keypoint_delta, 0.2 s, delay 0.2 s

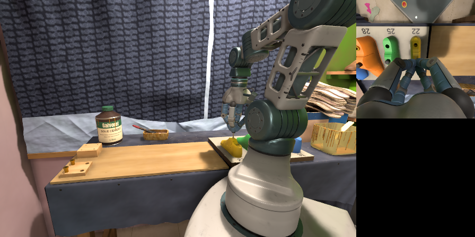R 226 196 624, -1 100 1, -81 -1 58, 0, tips 0 -9 159, 11 0 159, 0 11 159, -11 0 159. Base. Camera 324, 0 25 97, 100 -1 0

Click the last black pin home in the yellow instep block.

R499518500497499502504499496t500509496i489500494m500489495r512500494 B500500500
